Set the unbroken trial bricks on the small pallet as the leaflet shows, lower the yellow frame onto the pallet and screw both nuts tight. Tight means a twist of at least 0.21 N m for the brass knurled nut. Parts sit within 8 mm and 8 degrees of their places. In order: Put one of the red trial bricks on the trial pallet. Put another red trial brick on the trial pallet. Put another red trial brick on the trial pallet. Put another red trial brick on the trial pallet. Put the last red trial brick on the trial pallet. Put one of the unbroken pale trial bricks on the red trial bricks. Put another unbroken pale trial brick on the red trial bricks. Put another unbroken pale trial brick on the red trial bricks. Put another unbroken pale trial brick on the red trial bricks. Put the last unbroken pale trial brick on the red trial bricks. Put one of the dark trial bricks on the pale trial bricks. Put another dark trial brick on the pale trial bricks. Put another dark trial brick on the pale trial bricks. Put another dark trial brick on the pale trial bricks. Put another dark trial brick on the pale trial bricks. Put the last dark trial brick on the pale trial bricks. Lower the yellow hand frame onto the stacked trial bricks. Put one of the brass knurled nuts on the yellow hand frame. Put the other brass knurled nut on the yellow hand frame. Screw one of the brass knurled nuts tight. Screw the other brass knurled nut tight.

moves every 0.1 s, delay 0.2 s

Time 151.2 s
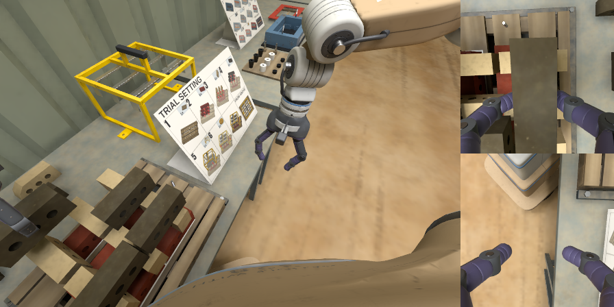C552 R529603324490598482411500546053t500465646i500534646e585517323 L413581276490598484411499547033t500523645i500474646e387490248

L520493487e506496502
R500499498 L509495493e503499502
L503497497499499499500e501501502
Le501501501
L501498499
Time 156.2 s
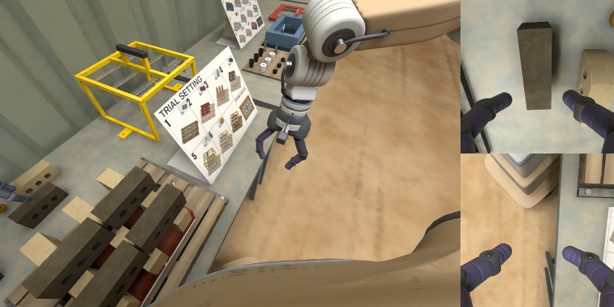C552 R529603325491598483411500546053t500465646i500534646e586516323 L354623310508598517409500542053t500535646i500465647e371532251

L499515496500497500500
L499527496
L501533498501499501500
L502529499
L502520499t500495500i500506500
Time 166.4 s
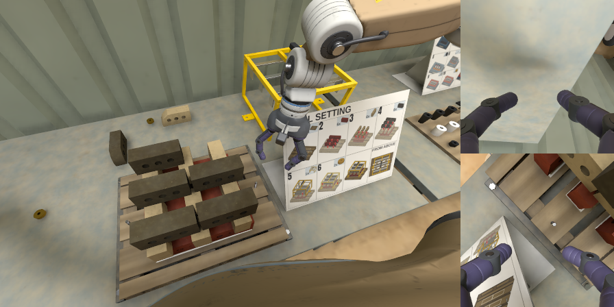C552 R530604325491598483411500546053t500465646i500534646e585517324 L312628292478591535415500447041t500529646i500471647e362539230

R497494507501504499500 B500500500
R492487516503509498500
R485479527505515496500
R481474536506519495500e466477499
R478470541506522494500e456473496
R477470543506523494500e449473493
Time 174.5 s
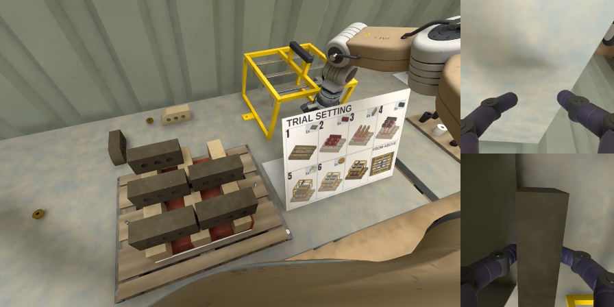C552 R575627375505600502472500596033t500475645i500525646e585536326 L312628292478591535415500447041t500529646i500471647e362539229

R454494479497495499500
R451496480498495500500
R451498479499495500500e473495504
R452496480499495500500e470495503 Le501501504
R452496480499495500500e467497503
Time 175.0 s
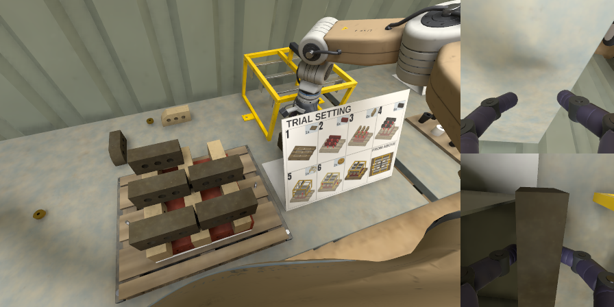C552 R556624365508600496465507593033t500475645i500525646e578533327 L312628292478591535415500447041t500529646i500471647e362539230

R451496481499495501500e464499501
R452493482500495501500e462494498
R454488484500495500500e461491497
R463478490500497500500e465488495
R471465498e471478493
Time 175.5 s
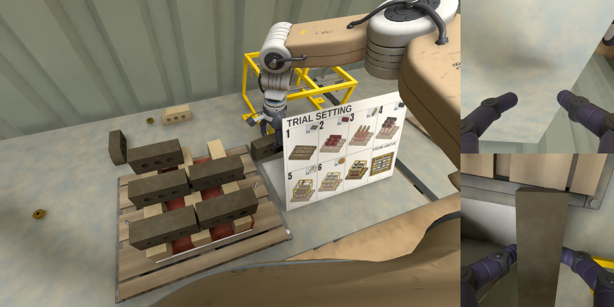C552 R530622356508600495457508590033t500475645i500525646e563529328 L312627292478591535415500447041t500529646i500471647e362538229

R482457503501501501500e479474492
R487449507e481468489
R490447508501502501500e480469487
R490447508501501501500e477470484
R488451505502494501500e477471482
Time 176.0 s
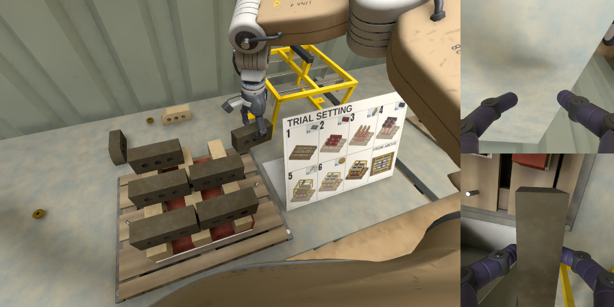C552 R516606355508600497455506589033t500475645i500525646e551518325 L312628292478591535415500447041t500529646i500471647e363538229

R488458502502486501500e479476483
R489468498502478501500e484480485
R489477494501473501500
R491485491501471501500
R492488491501470501500
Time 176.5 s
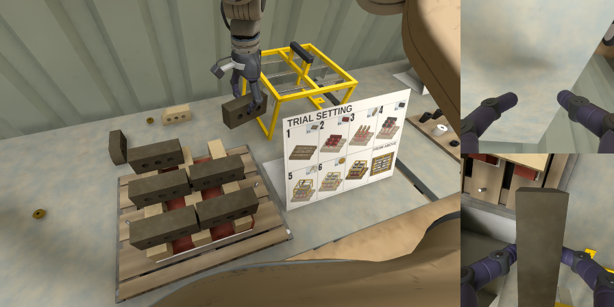C552 R509584358506600501441503581033t500475645i500525646e543503317 L312628292478591535415500447041t500529646i500471647e363538229

R492490491501470501500
R492492491500470501500
R492493491500470501500
R493494491500470502500e500500501
R493495490500471502500e501500501
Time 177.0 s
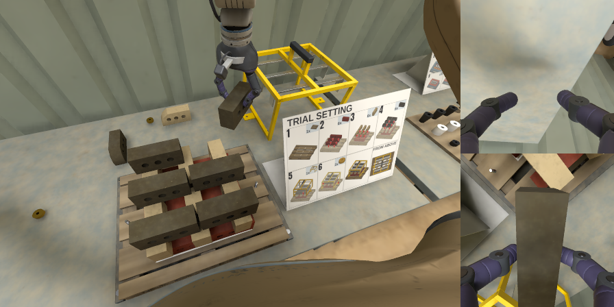C552 R504578355503600505408501540033t500475645i500525646e543497313 L312627292478591535415500447041t500529646i500471647e363538229

R493497490500470502500e500498499
R493497490500470501500e497496496
R493496490500471501500e496496496
R493496490499471501500e496497496
R493496490499470501500e497500498
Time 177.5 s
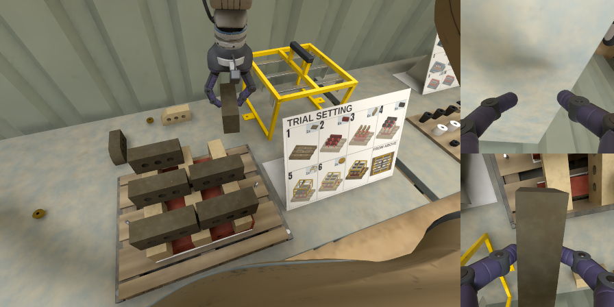C552 R499578350498600505401499487033t500475645i500525646e545495313 L312628292478591535415500447041t500529646i500471647e363538229

R493497491499470502500
R493497491500470502500
R493497490500470501500
R493496489499470501500
R493496490499470501500
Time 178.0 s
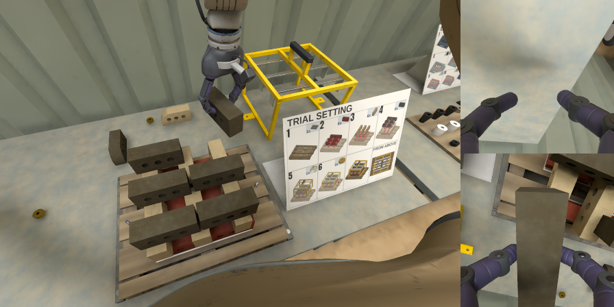C552 R494577346494600502421497439033t500475645i500525646e545494312 L312628292478591535415500447041t500529646i500471647e363538229

R493496491499470501500
R493497491499470500500
R492497491499470500500
R493497491499470501500e487506498
R493496491499470501500e487507498
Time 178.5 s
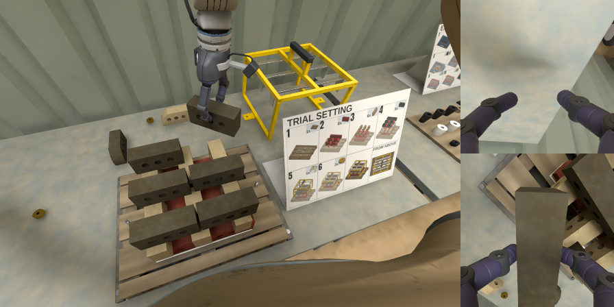C552 R490577342494600497463495407033t500475645i500525646e541492309 L312628292478591535415500447041t500529646i500471647e363538229

R493497490499470501500
R493497490499471500500
R494497492500477500500
R496497494500483500500
R499497496500491500500
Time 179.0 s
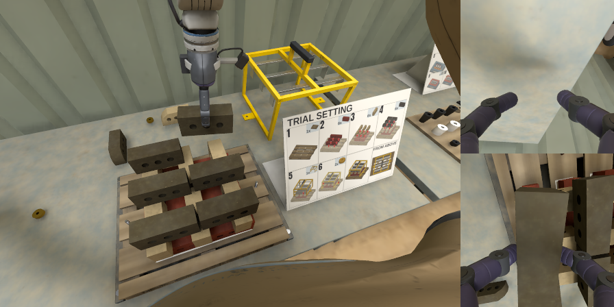C552 R485576337496600492515493401033t500475645i500525646e536493307 L312627292478591535415500447041t500529646i500471647e363538229

R502497499500497500500
hold
hold
R502497498
hold
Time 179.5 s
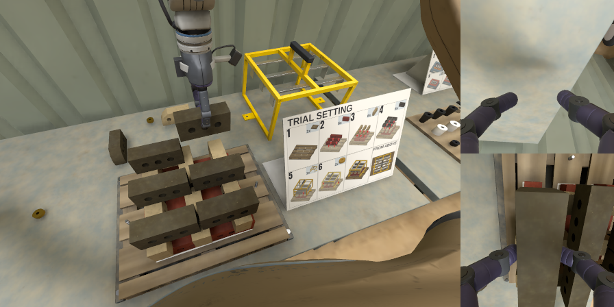C552 R484576336498600491531492405033t500475645i500525646e534493305 L312627292478591535415500447041t500529646i500471647e363538229

R502501499
R502509499e496512507
R502520499e496519513
R503531499e496524515
R503534499
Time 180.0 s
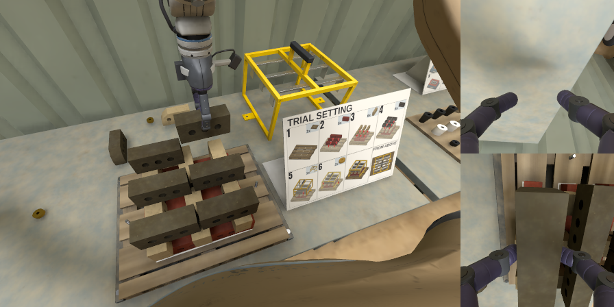C552 R483579336497600491531492405033t500475645i500525646e534494306 L312627292478591535415500447041t500529646i500471647e363538230

R502530498
R501520498
R502514498
R502509499t500516495i500476492
R502504499t500499500i500499500
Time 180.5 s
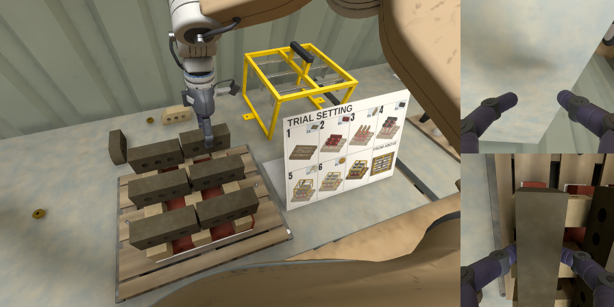C552 R483594336497600491531492405033t500475645i500525646e533504312 L312628292478591535415500447041t500529646i500471647e363538229

R502500499t500498500i500502500
Rt500496500i500503500
R502493499t500493500i500507500
R502484499t500492500i500508500
R504473501500501501500t500495500i500505500
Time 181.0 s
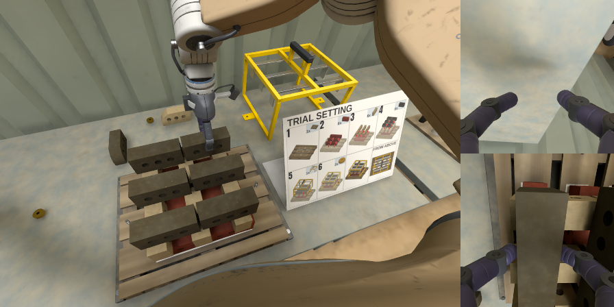C552 R484596336497600491531492405040t500471645i500528646e533506313 L312628292478591535415500447041t500529646i500471647e363538230

R507465503499502501500
R514466511499506503500t500500501
R523475522499511506500
R533485534499517509500t500504500i500495500
R541491542499522511500t500505500
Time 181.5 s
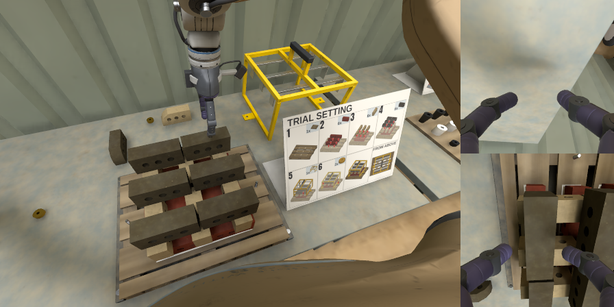C552 R487582340494599491526493404052t500465646i500534646e537499312 L313628292478591535415500447041t500529646i500471647e363538230

R545494546500524512500t500505500
R547494548501525513500t500505500i500495500
R546494547503524512500t500504499i500494499
R546494547504525512500t500513496i500480494
R545494547505525511500t500505499i500494499
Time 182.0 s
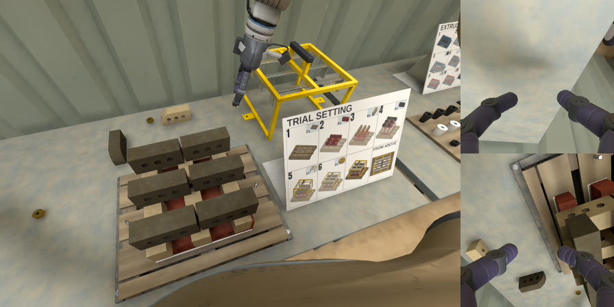C552 R506579363471596498488494401040t500472646i500528646e562501320 L312627292478591535415500447041t500529646i500471647e362538229

R545494547506525511500t500498501i500504501
R546494548507525511500i500510503
R546494547508525510500
R545494547509525509500
R544494546510525509500
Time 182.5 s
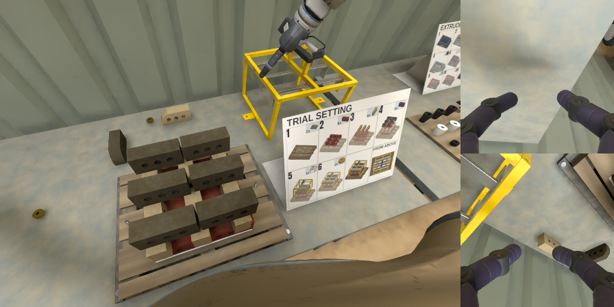C552 R528576388457587523448496415034t500474646i500525646e583508321 L312627292478591535415500447041t500529646i500471647e362538230

R543494546511525508500
R543494547512525507500
R542494546512524506500
R540494544512523505500
R534494538511520504500
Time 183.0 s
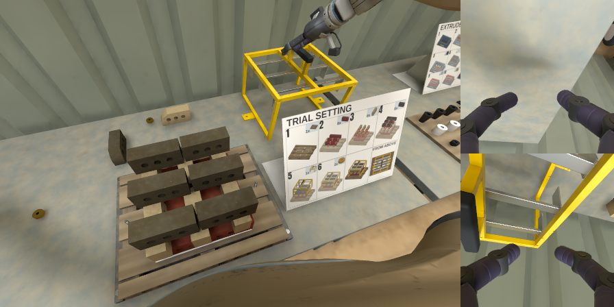C552 R550573414462575555417498445036t500474646i500526646e593516321 L312627292478591535415500447041t500529646i500471647e362538230

R525495528509515502500
R513496516506509501500
R504497506
hold
R500499498
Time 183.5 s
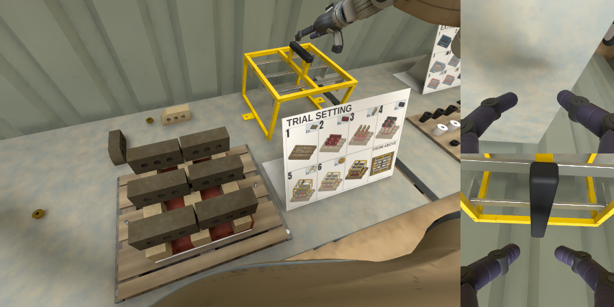C552 R564571429476565572405500468036t500474646i500526646e591521322 L312627292478591535415500447041t500529646i500471647e362538229

hold
hold
hold
R500500498
hold
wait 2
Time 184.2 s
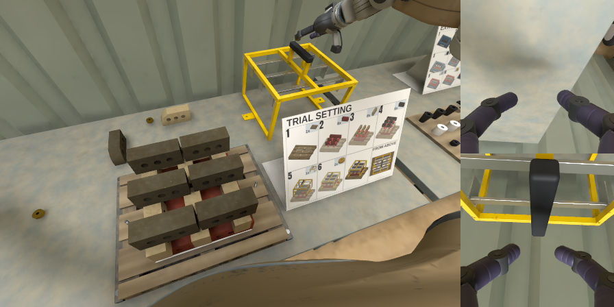C552 R564572430476564573405500468036t500474646i500526646e591522323 L312627292478591535415500447041t500529646i500471647e362538229

R501507498
R501515498
R501524498
R501527498
R501523498e496512503
R501515498t500505500i500495500e496507502
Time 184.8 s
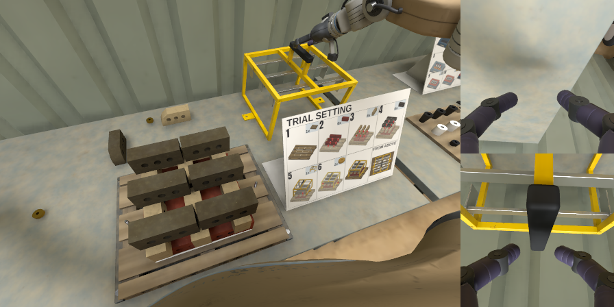C552 R564579430476564573405500468036t500474646i500526646e592525323 L312627292478591535415500447041t500529646i500471647e362538230

R500507498t500511500i500489500
R501503498t500511500i500489500
Rt500510500i500489500
R501499498t500504498i500492497
Rt500515492i500475487
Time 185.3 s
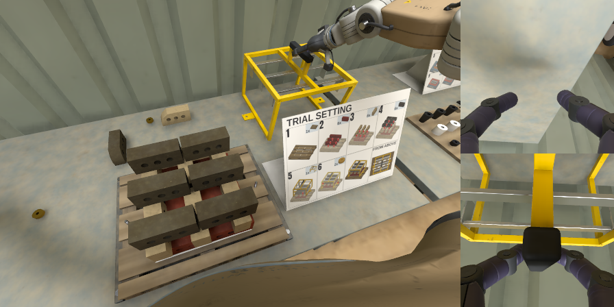C552 R564585430476564573405500468019t500483646i500519647e591528324 L312627292478591535415500447041t500529646i500471647e362538229

Rt500526485i500461475
Rt500528484i500460474
Rt500529484i500459474
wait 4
R502495498
R502491498
R501484498
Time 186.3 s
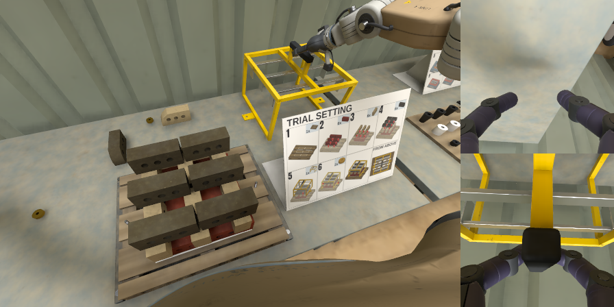C552 R564585430476564573405500468015t500485645i500516646e592528323 L312627292478591535415500447041t500529646i500471647e362538229

R500475498
R499465497
R499456496
R498451495
R498448495
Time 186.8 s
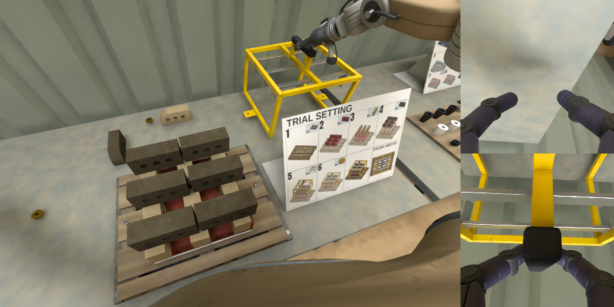C553 R564579429476565572405500468015t500485645i500516646e592524322 L312627291478591535415500447041t500529646i500471647e362538228

R496446493
R494444490
R490445486
R487448482
R482451477
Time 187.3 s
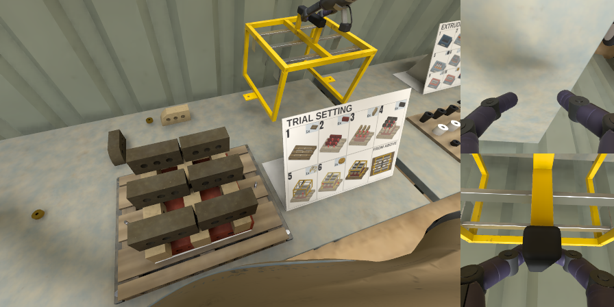C553 R562555428476564573405500468015t500485645i500516646e589512320 L312627291478591535415500447041t500529646i500471647e362538228

R478457472e496475489
R474462468e498476488
R472466465e498479488
R470471463e497482490
R468473461e495483490
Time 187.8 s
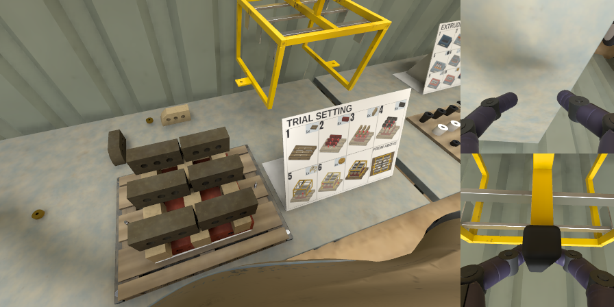C552 R553533417476564573405500468015t500485645i500516646e589499314 L312627291478591535415500447041t500529646i500471647e362538229

R466476459e493483491
R465478458e490483491
R464478458e487483492
R466479459e483483492
R465480459e480482490
